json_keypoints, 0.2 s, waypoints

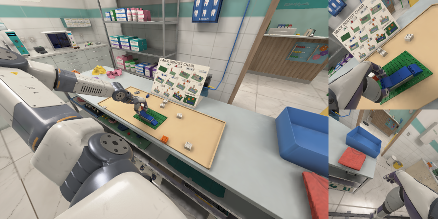R 350 -488 306, 0 0 -100, 100 0 0, 96, tips 15 -12 123, 21 106 124, 4 106 125, -13 107 122, -28 104 102. L 327 578 59, 3 -1 -100, -96 -26 -3, 25, tips 15 -26 124, 24 -66 126, 6 -66 125, -10 -43 56, -22 -42 51. Base. Head 52 39. Camera 102 64 519, 48 61 -63, 78 -62 0
{"right": {"points": [349.4, -488.6, 426.5, 291.6, -488.2, 306.4, 407.6, -488.1, 306.6], "thumb": [14.9, -12.0, 123.1], "index": [21.1, 105.6, 124.2], "middle": [3.9, 106.3, 125.3], "ring": [-12.6, 106.7, 121.6], "little": [-28.1, 104.4, 102.2]}, "left": {"points": [323.6, 579.5, 179.1, 305.4, 572.0, 58.5, 349.1, 584.0, 59.7], "thumb": [15.0, -26.1, 123.9], "index": [24.1, -66.4, 125.6], "middle": [5.8, -66.5, 125.1], "ring": [-9.8, -43.4, 55.7], "little": [-22.0, -42.1, 50.9]}, "base": [0.0, 0.0, 0.000], "head": [0.901, 0.682]}

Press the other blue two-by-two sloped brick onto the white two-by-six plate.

{"right": {"points": [350.8, -485.9, 427.5, 292.9, -485.8, 307.5, 408.9, -485.7, 307.6]}, "left": {"points": [323.6, 580.9, 170.0, 311.4, 574.6, 49.8, 340.8, 582.6, 50.3], "thumb": [17.6, -52.1, 114.8], "index": [22.0, -51.9, 121.1], "middle": [5.6, -53.5, 120.0], "ring": [-9.9, -43.7, 55.5], "little": [-21.6, -42.1, 50.9]}, "base": [0.0, -0.1, 0.000]}
